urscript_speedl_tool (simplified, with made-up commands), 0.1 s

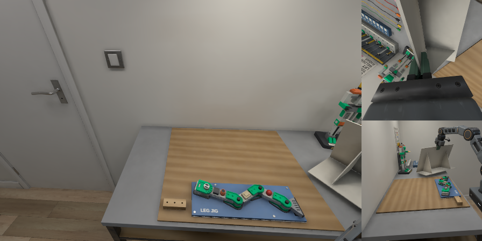R 712 353 311, 43 88 22, -77 48 -42, 3. Base. Camera 622, 0 57 82, 100 0 0

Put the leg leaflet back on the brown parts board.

speedl(in_tool([-0.215, 0.083, -0.063, -0.14, -0.23, -0.50]), a=5)
rq_move(255)
set_base([0.000, 0.000, 0.00])
